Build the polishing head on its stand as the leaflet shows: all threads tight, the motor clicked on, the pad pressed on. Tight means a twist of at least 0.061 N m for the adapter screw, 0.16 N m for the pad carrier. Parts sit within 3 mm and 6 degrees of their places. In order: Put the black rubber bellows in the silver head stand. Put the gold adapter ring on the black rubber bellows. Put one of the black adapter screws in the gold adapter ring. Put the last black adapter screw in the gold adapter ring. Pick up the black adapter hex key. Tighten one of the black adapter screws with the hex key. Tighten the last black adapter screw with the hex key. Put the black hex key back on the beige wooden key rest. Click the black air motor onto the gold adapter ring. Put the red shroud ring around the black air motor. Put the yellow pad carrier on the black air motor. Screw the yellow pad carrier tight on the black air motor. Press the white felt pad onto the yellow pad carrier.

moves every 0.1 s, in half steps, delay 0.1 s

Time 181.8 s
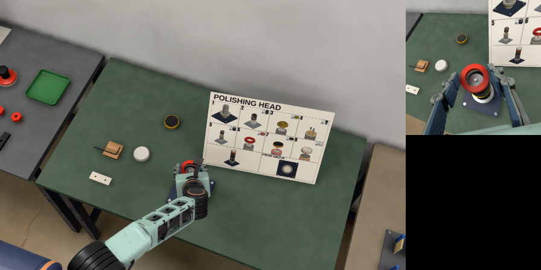C562 R486849410491572569599501512058e443750307

R500518500
R500518500
R500518500
R500514500
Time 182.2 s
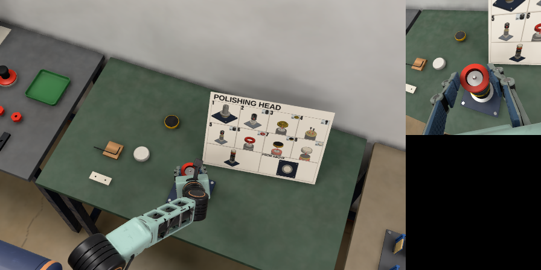C562 R486853409491572569599500512058e443750311

R500512500
hold
hold
hold
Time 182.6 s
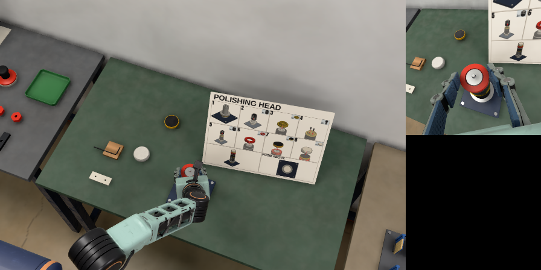C562 R486855409491572569599501512058e442750314

R500502500500500500517
hold
hold
hold
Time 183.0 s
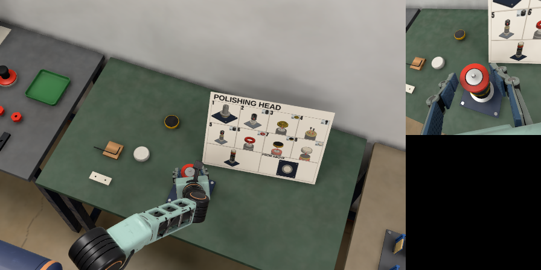C562 R486856409491572569599501512074e442750314

hold
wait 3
R501476494500500500505
R499456498
R488466536502498499500
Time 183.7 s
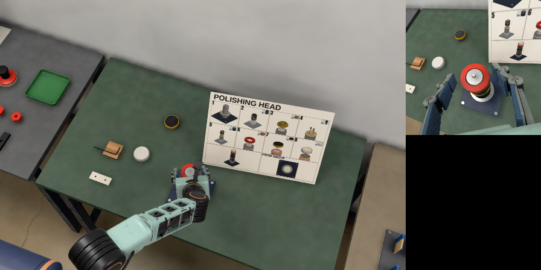C562 R486854409491572569599501512076e443750311

R477490583
R473504607501498502500
R471508605503498500500e476510604
R473518601503496500500e473518607
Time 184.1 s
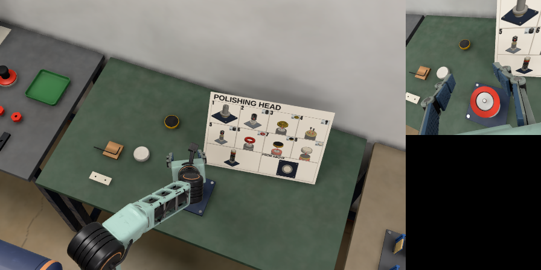C562 R482850423490572569599501513080e441750319

R474532598504496499500e477526606
R477546596e481534605
R477554590504498499500e483540601
R478562584
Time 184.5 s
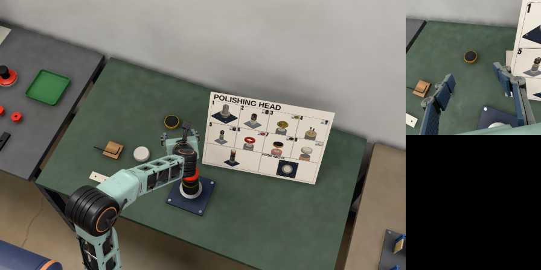C562 R476856445489571570599501516080e435756343

R480568577503498500500
R482574576506498501500
R482574573
R482576571503498500500
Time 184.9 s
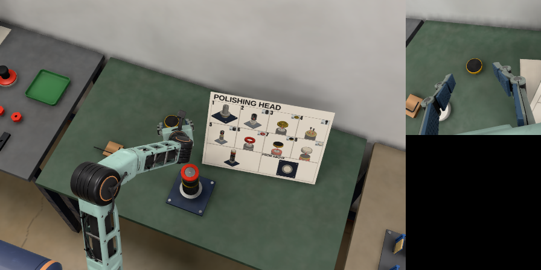C562 R471871463487569571598501518080e433767364

R484572564e494566569
R490564549
R494546531503500497500
R498526514
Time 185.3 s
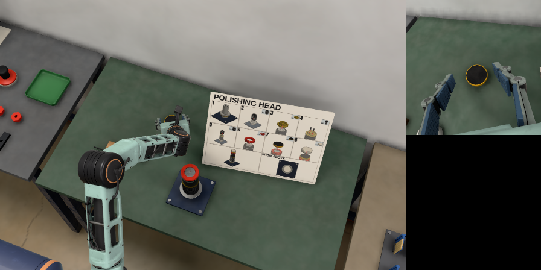C562 R467887477485569571598501519080e433781378

hold
hold
R503498500
R501502502
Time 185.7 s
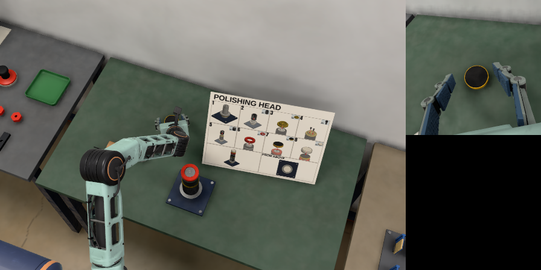C562 R466890478486568572598500519080e433783380

R501518507
R500536513
R500540513
R498530510
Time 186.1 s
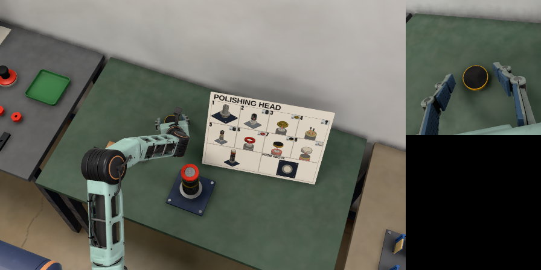C562 R467894480486568572598500519080e433786382

R498516504
hold
hold
hold
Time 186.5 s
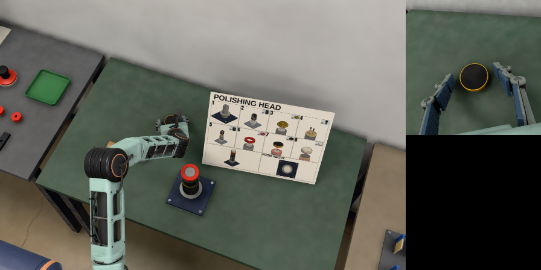C562 R466898481486568572598500519080e433789385

R500500500500500500466
hold
hold
hold
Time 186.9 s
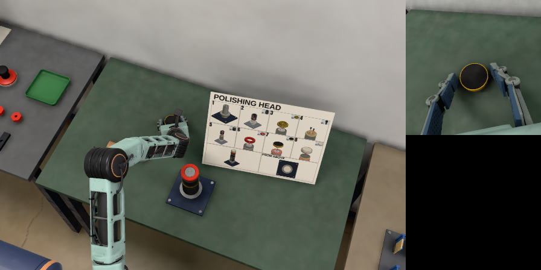C562 R466898481486568572598500519063e433789385

hold
hold
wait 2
R502476499
R502448493
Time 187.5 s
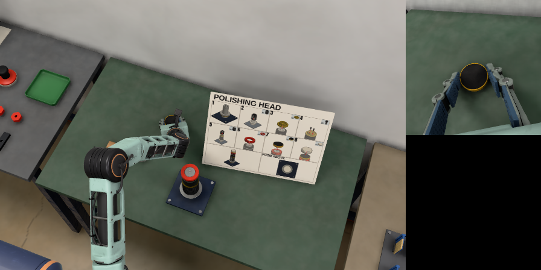C562 R466898481486568572598500519055e433789385

R507430474e494450461
R511422453500502500500e494440448
R514422440e500436439
R517420435e505436432
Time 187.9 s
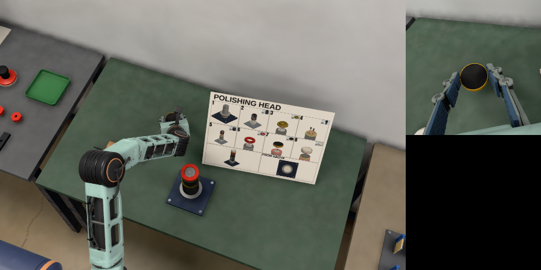C562 R468885476487568572598500518055e433779376

R519424434498502501500e506438428
R517424432e506442424
R518424429
R518428427500502500500
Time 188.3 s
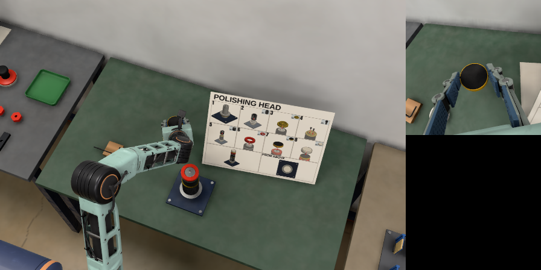C562 R472867461488568572599500516055e433765360

R521434424
R520438420498502501500
R522448416498502501500
R524456412
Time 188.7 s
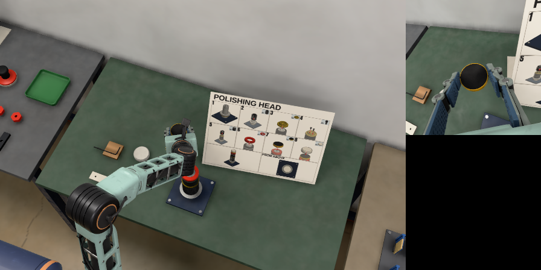C562 R477852444489568573599500515055e436755339

R525464406500502500500
R526474405
R524486409498502501500
R524494412
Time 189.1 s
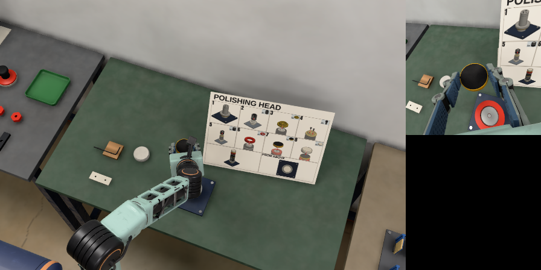C562 R482844424491568573599500513055e442750315

R517510435
R510524461
R506522485
R502508496
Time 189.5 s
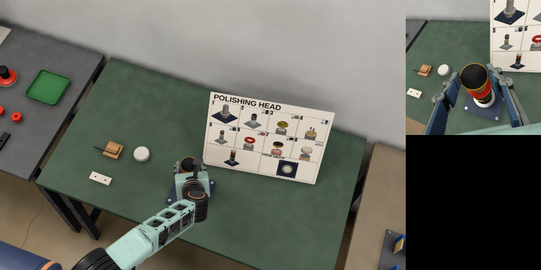C562 R486846410491568573599500513055e444750303

hold
hold
R500504500502500499500
R500512500
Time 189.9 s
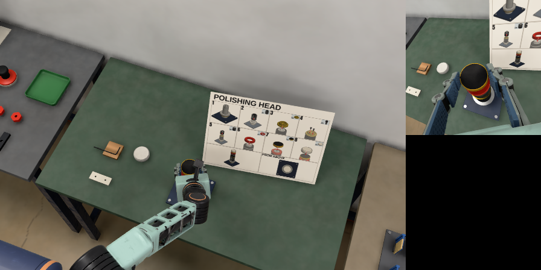C562 R486847409491568573599500513055e444750304

R500514500502500499500
R500510500
R500506500
R500502500
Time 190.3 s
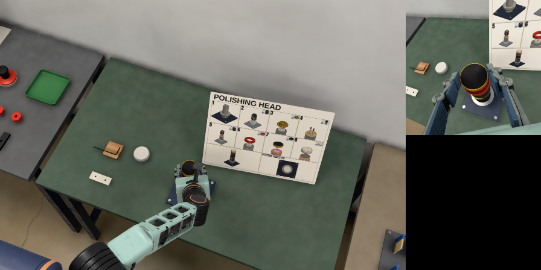C562 R486849409491567573599499513055e444750306

hold
hold
R500500500500500500518
hold
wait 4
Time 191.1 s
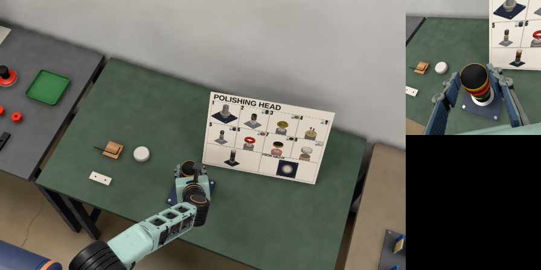C562 R486850409491568573599499513055e444750307

hold
hold
hold
hold
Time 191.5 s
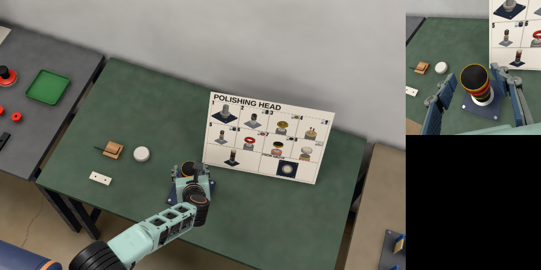C562 R486850409491568573599499513073e444750307

R500500500492494496503
R498498501482488494500
R500498503477484490500
R500498503474482490500
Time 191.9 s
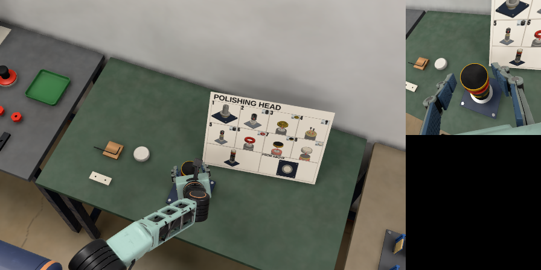C562 R486850409490572568598498517076e443750308

R500496503473480488500
R500496503473480488500
R500498503473480488500
R500498503473482488500
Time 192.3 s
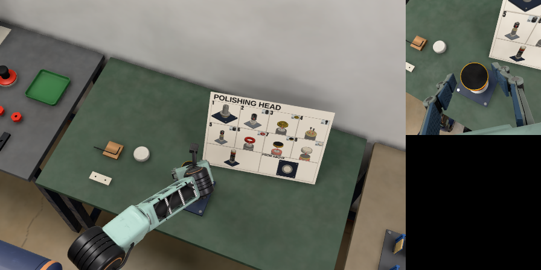C562 R486849410488585551594494533076e442750316

R500496503471482490500
R501496502471480490500
R501498502473480488500
R500498503473480488500e483512555
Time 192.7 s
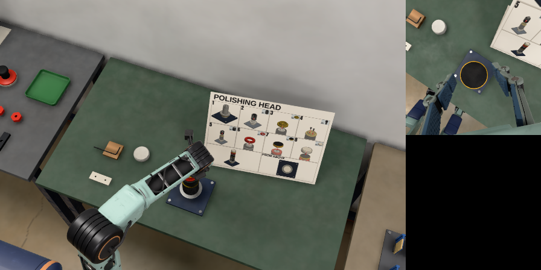C562 R486848410490595529588495547076e440751327

R500496503473480488500
R500496503473482488500
R500498500477484490500
R500498500482488494500
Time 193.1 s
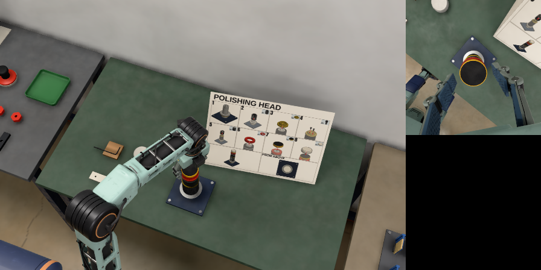C562 R486847410496600508580498561076e436754338

R501498502491494495500
hold
R500500500500498500500
hold
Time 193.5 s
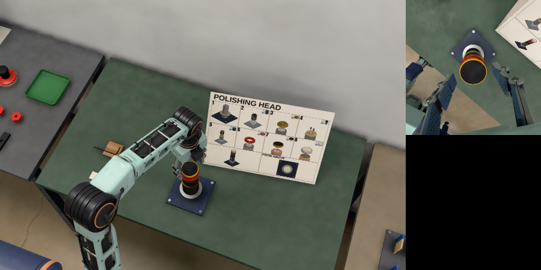C562 R486847411500600499576501565076e435756343

hold
R500502500500480500494
R500502500500458500500
R500502500500452500500
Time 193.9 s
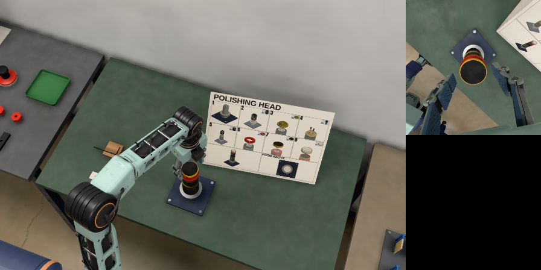C562 R486847411499600499571501571076e435756343

R498502501500448500500
R498502501500430500500
R500502500500412500500
R502502499501404502500
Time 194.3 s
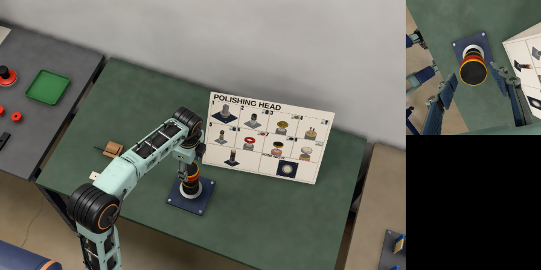C562 R486848411500600499533501594070e437756342

R500502500500404503500
R500502500500404500500
R500502500500402500500
R500500500500404500500
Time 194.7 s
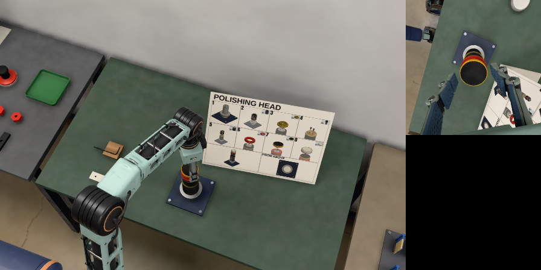C562 R486848411499600500461500592070e440755340

R501502502500404500500
R500502500500402500500
R500502500500408500500
R500500500500444500500
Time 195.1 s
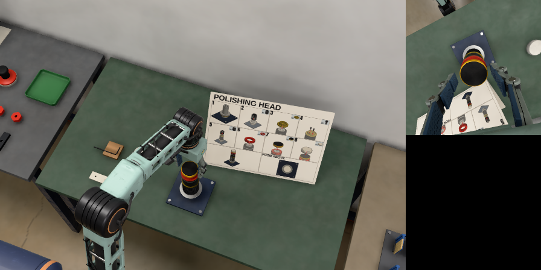C562 R486849411499600499409500541070e442755339

R500500500
R498500501500498500500
hold
R500500500500494500500
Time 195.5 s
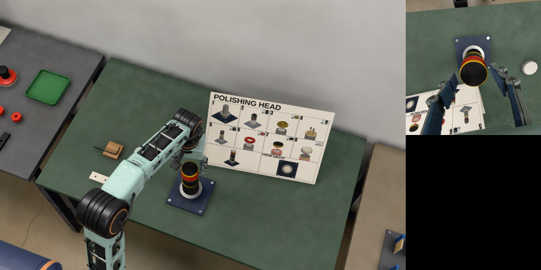C562 R486849411499600499401500517070e442755339

R500502500500460500500
R500502500500422500500
R502502499500406500500
R500502500500402500500
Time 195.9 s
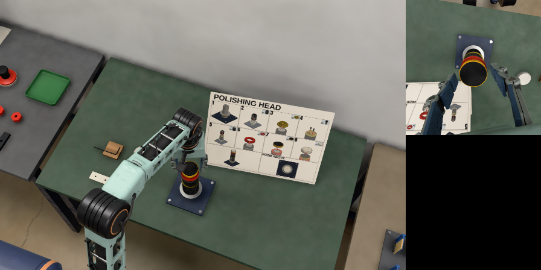C562 R486849411500600499401499486070e443755339

R500502500498404501500
R500502500498404501500
R500502500500404500500e500500500
R500502500500404500500
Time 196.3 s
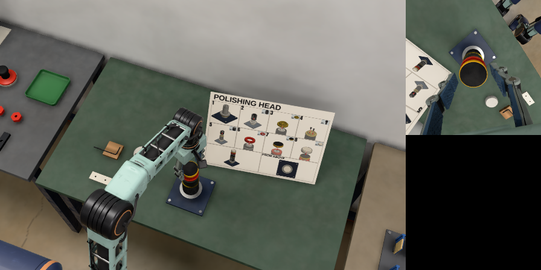C562 R486849411499600499430499429070e445755338

R498502501500402500500
R502502499500402500500
R502502499501402502500
R500502500501408502500
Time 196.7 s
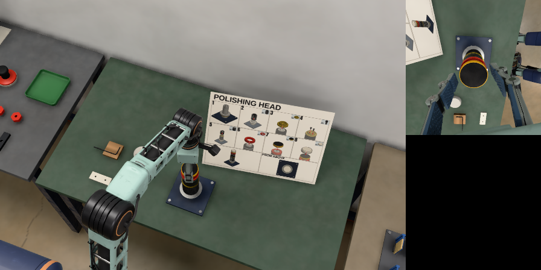C562 R486850411500600499506499400070e445755338

R500502500500446500500
hold
hold
R500500500500500500500
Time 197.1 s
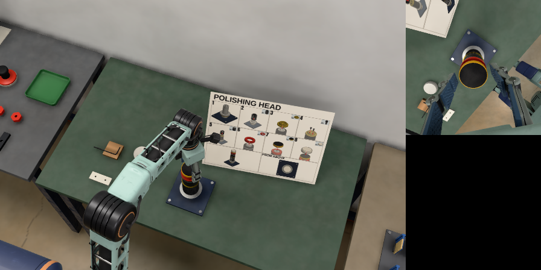C562 R486850411499600499548500412070e446755337

hold
R500500500500500500494
R500502500
R499504498500500500485
R497504500
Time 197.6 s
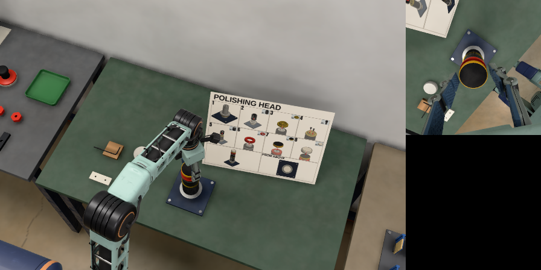C562 R486850411499600499548500412064e446755337

hold
hold
R500502500500508500500
R500502500500546500500
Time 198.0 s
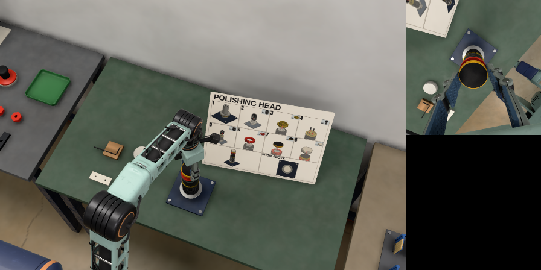C562 R486851411500600500548500412055e446755337

R500502500500588500500
R500502500500608500500
R500502500500612500500
R500502500500608500500
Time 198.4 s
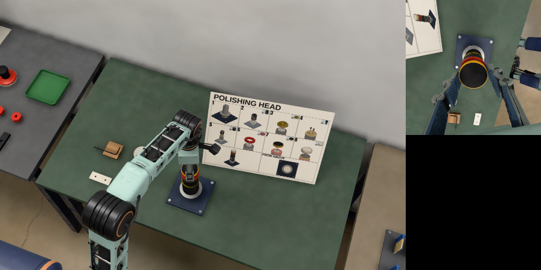C562 R486851411500600500494500400055e445755338

R500502500500608500500
R500502500500606500500
R500502500500608500500
R500502500500608500500e486504511
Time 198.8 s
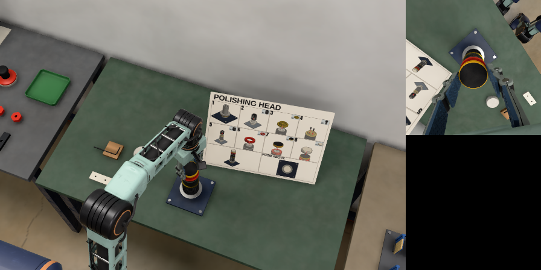C562 R486851411499600499422499437055e444755338

R500502500500608500500
R500502500500610500500
R500502500500608500500
R500502500500608500500
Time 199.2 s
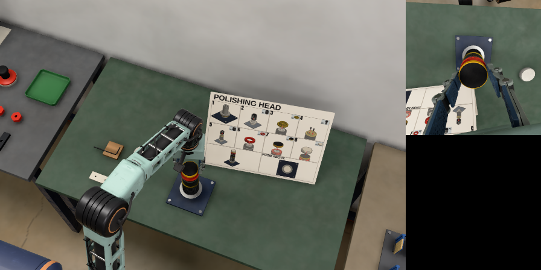C562 R486851411499600500401499515055e441755340

R500502500500608500500
R500502500500610500500
R500502500500608500500
R500504500500608500500
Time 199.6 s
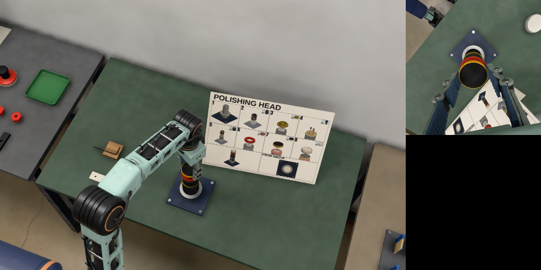C562 R486851411499600500445500583055e439756341

R500504500500608500500
R500504500500610500500
R500504500500610500500e481504515
R500504500500606500500
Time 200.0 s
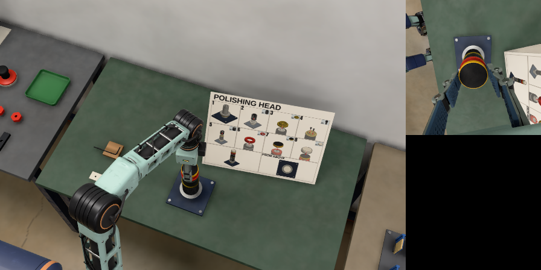C562 R486851411499600500525500597055e437756343

R500504500499606498500
R500502500500608500500
R500502500500608500500
R500502500500608500500
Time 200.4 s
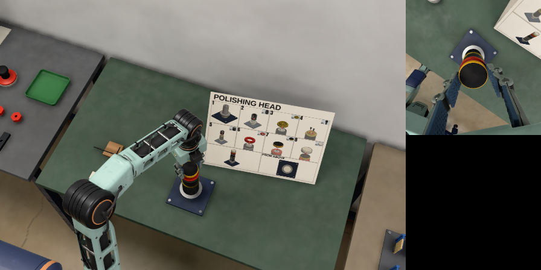C562 R486851411499600500588501547055e433757345

R500502500499600498508
R500502500499560498500
R500502500500522500500
hold
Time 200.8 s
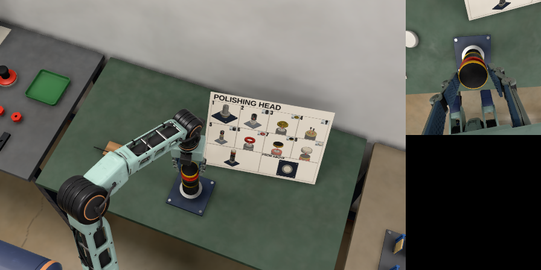C562 R486851411500600499598500481063e429759348

R502500499500492500500
R501500502500452500500
R500500500500412500500
R500498500500394500500
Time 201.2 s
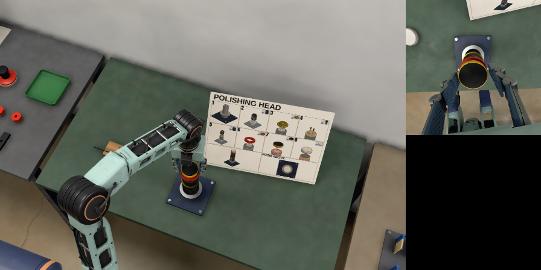C562 R486852411500600499600500495063e430758348

R500498500500392500500
R501500502501392502500
R500500500501392502500
R498500501500390500500
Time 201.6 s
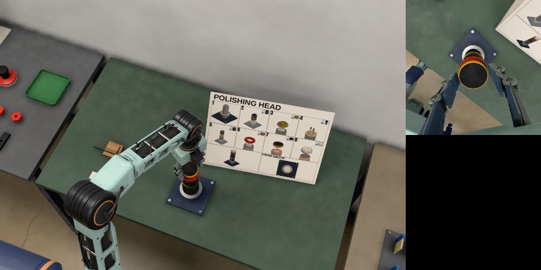C562 R486851411499600500572501569063e435756344

R498500501500390500500
R501500502498394501500
R500498500500392500500e506500498
R498500501500392500500
